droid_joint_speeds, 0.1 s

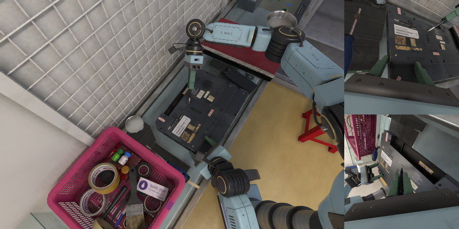R joints -29 71 33 74 -63 94 -22, 296 -563 92, 22 67 -71, 3 -73 -68, 10. L joints 48 -15 -84 81 -149 52 41, 310 -320 38, 21 -72 -66, -84 -48 25, 71. Torso joints 403. Camera 413 -145 734, -3 -43 -90, -98 17 -5

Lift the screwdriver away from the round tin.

[0.00, -0.01, -0.03, 0.03, 0.00, -0.04, 0.01, 0.92, 0.00, 0.00, 0.00, 0.00, 0.00, 0.00, 0.00, 0.36, 0.000]
